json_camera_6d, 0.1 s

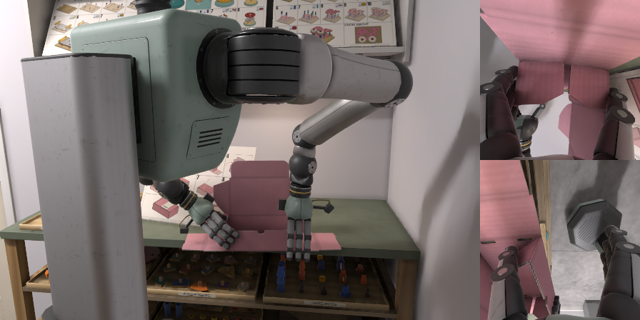R 159 241 1108, -5 98 21, -4 20 -98, 126, tips 0 -77 145, 23 74 147, 0 74 147, -23 74 146. L -32 222 1206, 78 61 15, -3 -20 98, 126, tips 0 83 141, 23 -67 147, 0 -68 147, -23 -68 147. Base. Camera 508, -2 -98 -21
{"right": {"position": [0.159, 0.241, 1.108], "rotation": [0.998, 0.061, -0.025, -0.037, 0.205, -0.978], "gripper": 0.126, "thumb": [0.000, -0.077, 0.145], "index": [0.023, 0.074, 0.147], "middle": [0.000, 0.074, 0.147], "ring": [-0.023, 0.074, 0.146]}, "left": {"position": [-0.032, 0.222, 1.206], "rotation": [-0.624, 0.769, 0.137, -0.034, -0.202, 0.979], "gripper": 0.126, "thumb": [0.000, 0.083, 0.141], "index": [0.023, -0.067, 0.147], "middle": [0.000, -0.068, 0.147], "ring": [-0.023, -0.068, 0.147]}, "base": [0.000, 0.000, 0.000]}

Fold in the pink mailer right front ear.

{"right": {"position": [0.139, 0.243, 1.098], "rotation": [0.998, 0.060, -0.017, -0.029, 0.205, -0.978], "gripper": 0.126, "thumb": [0.000, -0.077, 0.145], "index": [0.023, 0.074, 0.147], "middle": [0.000, 0.074, 0.147], "ring": [-0.023, 0.074, 0.146]}, "left": {"position": [-0.029, 0.222, 1.206], "rotation": [-0.624, 0.768, 0.141, -0.029, -0.202, 0.979], "gripper": 0.119, "thumb": [0.000, 0.070, 0.147], "index": [0.023, -0.057, 0.149], "middle": [0.000, -0.065, 0.148], "ring": [-0.023, -0.059, 0.149]}, "base": [0.000, 0.000, 0.000]}
